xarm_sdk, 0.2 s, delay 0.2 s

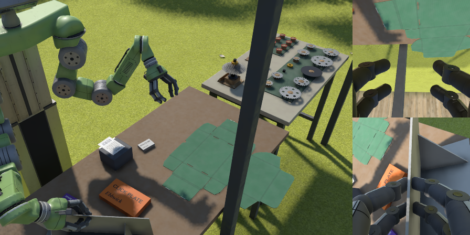R 611 -209 1057, 18 67 -72, 57 -66 -48, 0, tips 18 -7 146, 18 6 146, -18 6 146, -18 -6 146. L 447 394 1135, 67 -8 -74, 9 100 -2, 53, tips 18 34 147, 18 -34 146, -18 -34 146, -18 34 146. Base. Camera 1249 -521 2002, -49 60 -63, 77 64 1
right.set_servo_cartesian([611.0, -208.7, 1056.5, -146.4, -30.3, 22.3])
right.set_gripper_position(0)
right.move_thumb(18.3, -6.6, 145.8)
right.move_index(18.4, 5.9, 145.9)
right.move_middle(-18.4, 6.5, 146.1)
right.move_ring(-18.4, -6.0, 146.2)
left.set_servo_cartesian([447.3, 394.4, 1134.6, -178.7, 42.2, 175.5])
left.set_gripper_position(356)
left.move_thumb(18.4, 34.4, 146.9)
left.move_index(18.4, -34.4, 146.5)
left.move_middle(-18.4, -34.4, 146.5)
left.move_ring(-18.4, 34.4, 146.5)
base.move(0.0, 0.0, 0.0)

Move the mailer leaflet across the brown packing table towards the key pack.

right.set_servo_cartesian([631.2, -236.7, 1039.7, -146.4, -30.3, 22.1])
right.move_thumb(18.3, 17.3, 130.8)
right.move_index(18.4, -24.6, 126.4)
right.move_middle(-18.4, -26.4, 123.9)
right.move_ring(-18.4, 26.9, 124.6)
left.set_servo_cartesian([447.9, 394.0, 1134.6, -178.7, 42.1, 175.5])
left.set_gripper_position(358)
left.move_index(18.4, -34.6, 147.0)
left.move_middle(-18.4, -34.6, 147.0)
left.move_ring(-18.4, 34.5, 147.0)
